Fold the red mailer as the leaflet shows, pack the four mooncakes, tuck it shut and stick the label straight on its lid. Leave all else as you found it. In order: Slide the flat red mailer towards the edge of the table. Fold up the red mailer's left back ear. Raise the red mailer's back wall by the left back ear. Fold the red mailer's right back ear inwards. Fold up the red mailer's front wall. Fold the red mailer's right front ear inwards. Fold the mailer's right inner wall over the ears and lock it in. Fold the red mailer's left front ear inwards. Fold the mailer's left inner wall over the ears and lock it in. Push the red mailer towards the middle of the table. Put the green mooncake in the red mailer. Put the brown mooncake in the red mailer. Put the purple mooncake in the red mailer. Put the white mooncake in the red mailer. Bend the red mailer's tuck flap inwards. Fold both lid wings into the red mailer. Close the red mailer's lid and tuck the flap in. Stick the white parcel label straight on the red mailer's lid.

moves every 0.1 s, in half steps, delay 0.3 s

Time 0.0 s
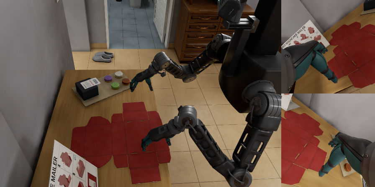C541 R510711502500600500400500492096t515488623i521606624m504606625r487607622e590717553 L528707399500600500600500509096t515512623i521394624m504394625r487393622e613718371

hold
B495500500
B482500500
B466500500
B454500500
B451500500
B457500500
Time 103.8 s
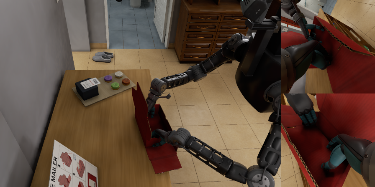C541 R521748475505600494428499431062t515507624i524585625m507583624r490540566e606714551 L529750429450586489523500403000t515458622i520446622m504446625r488445621e630707360

R510526503m499504502
R510530503t500502500m499505502
R512536505m499506502
R512542505t500503500
R512544505m499507502
R512546505t500504501m499508503
Rt499505501m498509503
Rm498510503
Rt499506501m498512503
Rt499507500
Rm498513502
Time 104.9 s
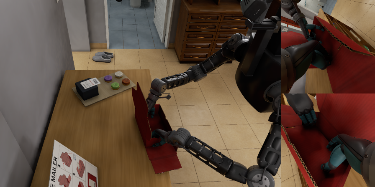C541 R520748475504600493428498431062t515506624i524585625m507581625r490540566e606714551 L529750429450586489523501403000t515458622i520446622m504446625r488445621e630707360

R513548506t499508500m498514502 L514522496t503482492i500506498m500508497r500503499
Rm498515502 L514510496t500497499i500501500m500501500r500501500
Rt500509501m498516503 L514500496t500502500i500498500m500498500r500498500
Rm498516503 Lt500503500i500497500m501497500r500496500
Rm498517503 L510484498t501509500i500491500m500489499r500494500
Rt500510500 L511444496t501525501i500478502m501481499r501483499
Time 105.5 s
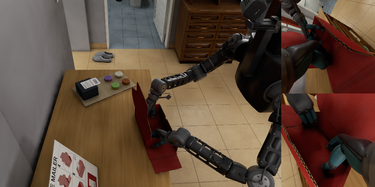C541 R520748475504600494428499431062t515506624i524585625m506582624r490540566e606714551 L530749428451587488523500403001t514460623i520444623m504444626r487443622e630707359

Rm498518503 L515410492t501533502i500465503m500472500r500471500
Rm498518503 L523402485i501475502
L541416482503494500500i501490500m500486500
Rt500510500m498519503 L561442481508484499500r500495499
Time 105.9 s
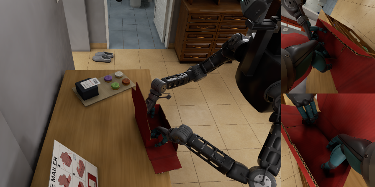C541 R521748475505600494428499431062t515507625i524585625m506583624r490540566e606714551 L532739428452587488523500403044t515482624i520422626m504424626r488425622e630704356

L569470480516474500500i500501500
Rm499520503 L560490488520466501500e574512487
Rt501510500 L548502496521460502500r500499500
Rm499520503 L540506502521458502500
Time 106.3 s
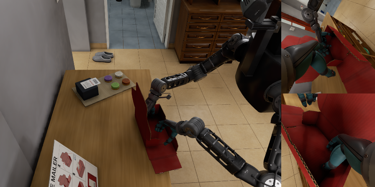C541 R521748475505600494428499431062t514507624i524585625m506583624r490540566e606714551 L543725424453587488534506406070t515495625i521411626m504410626r487411621e638700349

L538508501521458502500
L537508500521460502500
L540508500521460502500
Rt501510500 L540506500521458502500
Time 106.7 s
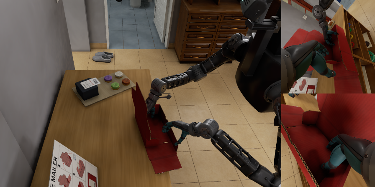C541 R521748475504600494428499431061t515508624i524585625m506584624r490540566e606714551 L552726424455589489562522425070t515496625i521411626m504410626r487410621e653706352

Rm499520503 L540506500521458502500
L537506500521458502500
L537508500521460502500
L538506498521460502500
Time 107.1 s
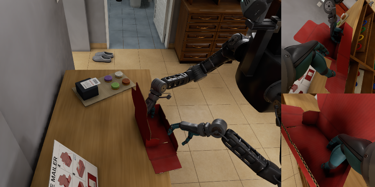C541 R521748475504600494428499431061t515508624i524585625m506584624r490540566e606714551 L560727425456589490581534452070t515496625i521411626m504410626r487410621e670715364

Rt501511500 L539506497520458501500
L537508500519458503500
R510546503m498520503 L537516500520458504500e572490598
Rt501511499 L537526497521460502500e561482567
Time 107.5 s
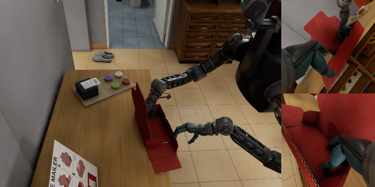C541 R521748475504600494428499431061t515508624i524585625m506584624r490540566e606714551 L568729425458590492590540485070t515496625i521411626m504410626r487410621e687719383

L529546496517468501500e539482525
L511576496507482501500e516490500
L489582491501496498500e491504489
Rt501510500 L464548480501504493500e457520474
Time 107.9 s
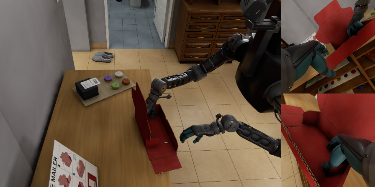C541 R521748476504600494428499431061t515509624i524585625m506585624r490540566e606714551 L574735425458591493590542512070t515496625i521411626m504410626r487410621e700716398

L444508476503506487500e423534461
L434492486503510481500
Rt501509501m498518503 L435490503504514477500
L439490519505516475500
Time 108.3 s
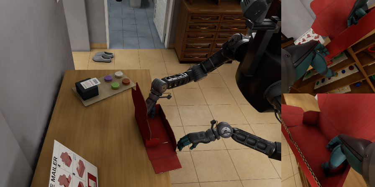C541 R521748475504600494428498431061t515509624i524585625m506585624r490540566e606714551 L566745422464593495592536513070t515496625i521411626m504411626r487410621e692719393

L447490531508516475500
L461490543512514473500i500498500
L476488550512512471500
Rm499519503 L491488558512510468500i500498499e415504517
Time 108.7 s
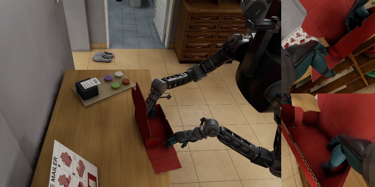C541 R521748475504600494428499431061t515508625i524585625m506584624r490540566e606714551 L555744427479598502598521505069t515496625i521412626m504410626r487410621e669726390

L506488558510508469500e423496495
L524492552509504477500i501498499e445494482
L530496541506500484500e472496492
L522498521
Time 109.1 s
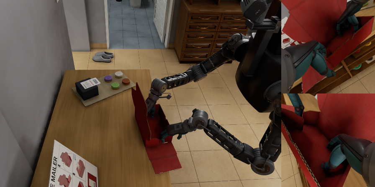C541 R521748475504600494428499431061t515508625i524585625m506584624r490540566e606714551 L553741439502599511600499498070t515496625i520411625m504410626r487410621e651727393

hold
L503502497i500501501
Li500502501
hold
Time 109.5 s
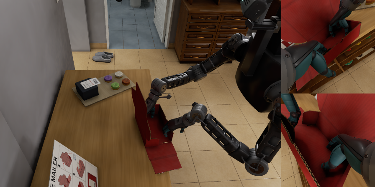C541 R521748475504600494428499431061t515508625i524585625m506584625r490540566e606714551 L557740445509599514600492498071t515496625i521409625m504410626r487410621e648726392

Rt501509499
Li500502500
hold
Rm498520503 L501500498
Li500502500
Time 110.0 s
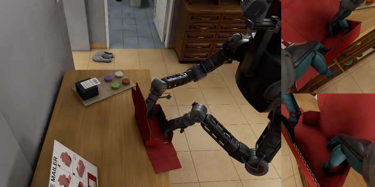C541 R521748475504600494428499431061t515508624i524585625m506584624r490540566e606714551 L557740445508599514600492498071t515496625i521410625m504410626r487410621e648726392

hold
hold
L490506460496500515500
Rt501510500 L481512424490496531500
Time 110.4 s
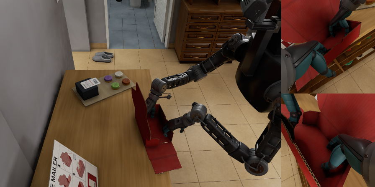C541 R521748475504600493428498431061t515508624i524585625m506584625r490540566e606714551 L557740445509599514600492498070t515496625i521411625m504410626r487410621e648726392

L497516408485490537500
L518512421485484537500i500499500
Rt501510501 L527508431486476535500i500499500
R509546502m498520502 L529502435488470532500
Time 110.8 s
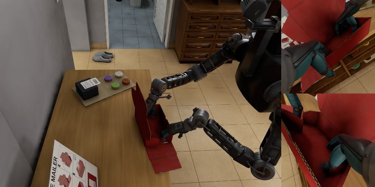C541 R521748475504600494428498431061t515508624i524585625m506584624r490540566e606714551 L554742433491599507600509501070t515496625i521412625m504410626r487410621e656725384

L525496437492464528500
L521494442495462525500
L518494442493462523500e554496535
L519494440493462523500e547496534
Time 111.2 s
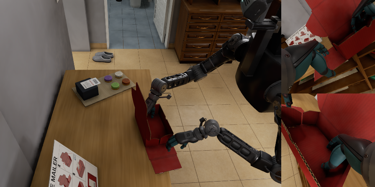C541 R521748475504600494428499431061t515509625i524585625m506584625r490540566e606714551 L558742417465594493591535523070t515496625i521411625m504410626r487410621e675722382

L519496440495462525500e541496538
Rt502509500 L518504442493464523500
L511536449494472519500
R509546502 L505564457497482510500
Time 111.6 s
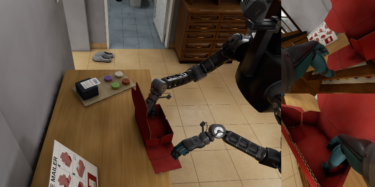C541 R521748475505600494428499431061t515509625i524585625m506584624r490540566e606714551 L561741404453586479573551545070t515496625i521411625m504410626r487410621e686721390

Rt502508500 L504550474499492504500
hold
hold
hold
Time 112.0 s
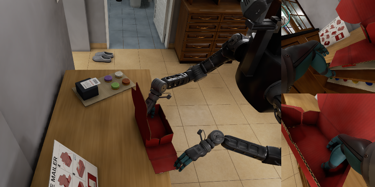C541 R521748475504600494428499431061t515509625i524585625m506585624r490540566e606714551 L562750397450582472564557551070t515496625i521411625m504410626r487410621e689721394

hold
Rm499519503
L501498496
hold
Rt501508499 L501500496
hold
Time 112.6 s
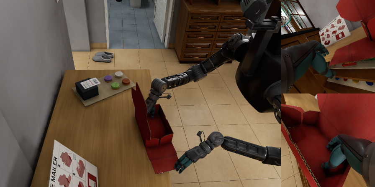C541 R521748475504600494428499431061t515509625i524585625m506584624r490540566e606714551 L562750397450582472564557551070t515496625i521411625m504410626r487410621e689721394

hold
Rt501508500 L485500493
L468500488499498502500
L461498488
L467494490500498500500e464512499
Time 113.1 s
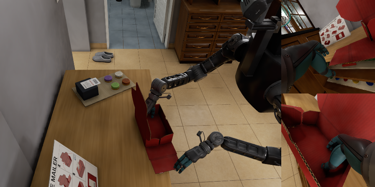C541 R521748475504600494428498431061t515509624i524585625m506585624r490540566e606714551 L561750397450582472564557551070t515496625i521411625m504410626r487410621e688721394

L481470492504502501500
L495444493509508505500
L501434498516514506500
Rt500507501 L500436506522520505500
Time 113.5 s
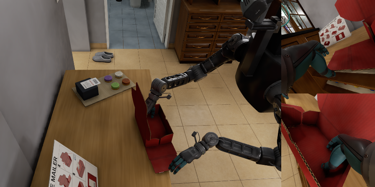C541 R521748475504600494428498431061t516509624i524585625m506585625r490540566e606714551 L554749395450582471563557552071t514497624i521411625m504410626r487410621e682724394

L495440512525524505500t501498500e500486445
L494444516525526505500e494484440
Rt500506500 L490448521525526505500t501497500e485486443
Rt500506500 L487452528526524504500e477488449
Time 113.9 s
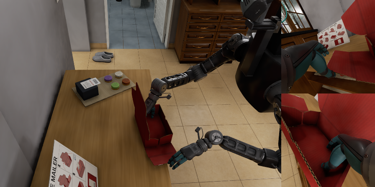C541 R521748475504600494428499431060t516510624i524585625m506585625r490540566e606714551 L553733398444582491568552551072t515497624i521411625m504410626r487410621e683721386

L483458535526522501500
Rt499505500 L479466540523518498500
L479492550516508487500
L480514554508500478500
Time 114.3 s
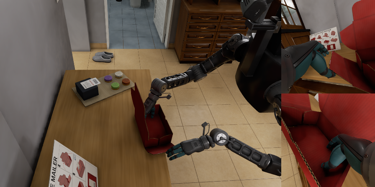C541 R521748475504600494428499431061t516509625i524585625m506585625r490540566e606714551 L549723405442580517576545547070t515496624i521411625m504410626r487410621e678719375

L489516538501498483500
L500506513
Rt499505500 L504502498
Rt499505500 Lt501501500
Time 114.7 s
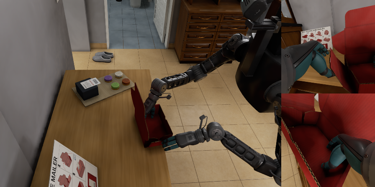C541 R520748475504600494428498431061t516509624i524585625m506585625r490540566e606714551 L545723416452584525581533548069t515494624i521411625m504410626r487410621e667723379

hold
Lt501502500
Rm500519502 L504502498
hold
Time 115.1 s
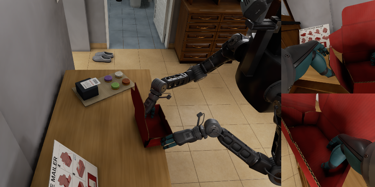C541 R521748475504600494427499431061t516509624i524585625m506585624r490540566e606714551 L546723416452584524581533548070t515495624i521411625m504410626r487410621e667723379

Rt499504500 Lt501502500
hold
Lt501503500
Rt498504501
L508506506500504500500t502515499i500488500m500489499r500489500
L516512521497512497500t502521497i500486500m500483500r500484500
Rt498504500 L520516535493516499500t502521495
L518516541487514502500i500494499e504498495
L515518544485510506500t499500500i500497499r500498500
L509516545479508509500t499495502i501498499
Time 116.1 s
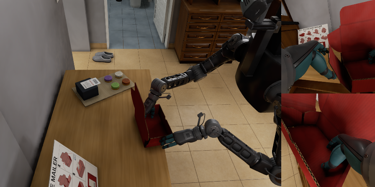C541 R520748475504600494427499431061t515509625i524585625m506584624r490540566e606714551 L548725420454585525585533541096t516515622i521396625m504395626r487395621e668722378

L507516548475506508500t499494503
Rm500519503 L503514549472506505500
L489508543473508498500
Rt498503500 L472502534473514488500
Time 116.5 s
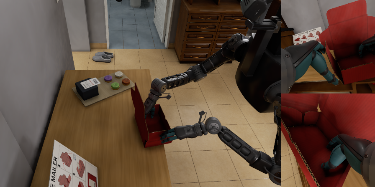C541 R521748475504600494427499431061t515509625i524585625m506584624r490540566e606714551 L549729430451586515585543530096t515514622i521395624m504393626r487393621e668723382

L466500531477520481500
Rt498503500 L473508538482524475500i503495498
Rm501519503 L485522540485524471500i503494498
L493534536481522473500i503494498
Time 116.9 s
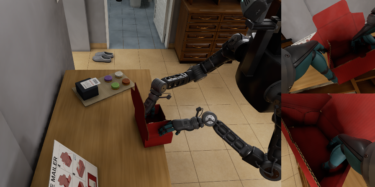C541 R521748475504600494427499431061t515509624i524585625m506584625r490540566e606714551 L545730436455589504588544517096t515512623i519397625m504393626r487393621e656726386

Rt497504500m501520502 L499544526478518476500
L506552518478510479500m500501500
L511556509481502482500i499501500e480500512
L516556500487496484500
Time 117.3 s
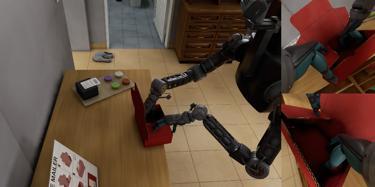C541 R520748475504600494427499431061t516508624i524585625m507584625r490540566e606714551 L542736445475597495597525495096t515512623i522392624m504392625r487393621e644725389

L512546492490492481500i499501500
Rm500520502 L506526492494486474500e469498524
L498504493495484469500r500504502e439488519
Rt496503500 L497492495494486464500r500505502e420476508
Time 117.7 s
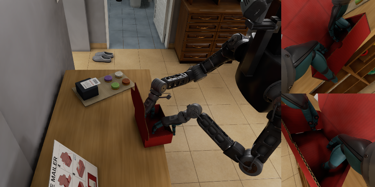C541 R520748475504600494427499431061t516509624i524585625m507584624r490540566e606714551 L544746446485598485599514494096t515512623i521397625m504394625r487390620e641725392

L497486495493488462500e414468503
Rt496502500 L497484497494488464500r499505501e415462504
Rm500519503 L498484499495486462500e420460505
L500484497495488462500e424456506
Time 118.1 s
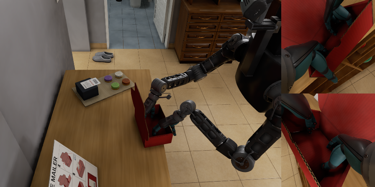C541 R520748475504600494427499431061t516509624i524585625m507585624r490540566e606714551 L545746445513597479599488504096t515512623i521398625m504394625r489392621e626721395

L501488496496490471500e444464505
L502494494r498503501
Rm499519503
Rt495503501 Lr497503501
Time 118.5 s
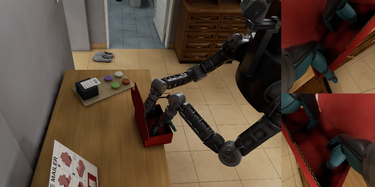C541 R520748475504600494427499431061t516509624i524585625m506584624r490540566e606714551 L544742446536591478593466512096t515512623i521398625m504394625r489394621e610712396

Lr496503501
Lr498500500
Li501496499r498504501
Li502496499m501500500r499534498
